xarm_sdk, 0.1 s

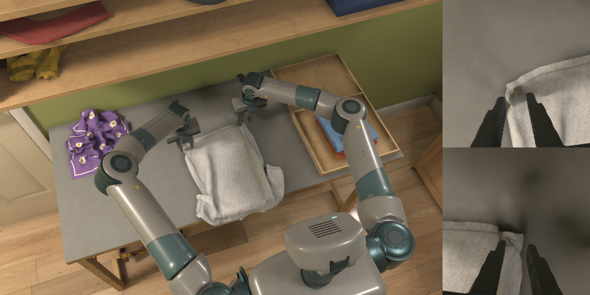R 752 -97 852, 8 5 -100, 2 -100 -5, 33. L 713 164 851, 8 -5 -100, 4 -100 6, 33. Base. Camera -53 260 2191, 47 -15 -87, -31 -95 -1
right.set_servo_cartesian([752.5, -97.4, 852.1, -177.3, -4.7, 0.9])
right.set_gripper_position(219)
left.set_servo_cartesian([712.7, 164.5, 850.7, 176.7, -4.3, 2.7])
left.set_gripper_position(216)
base.move(0.0, 0.0, 0.0)

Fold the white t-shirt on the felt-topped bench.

right.set_servo_cartesian([760.3, -98.2, 824.7, -177.1, -3.4, 0.7])
left.set_servo_cartesian([720.9, 168.1, 825.1, 176.9, -3.2, 4.4])
base.move(0.1, 0.0, 0.0)
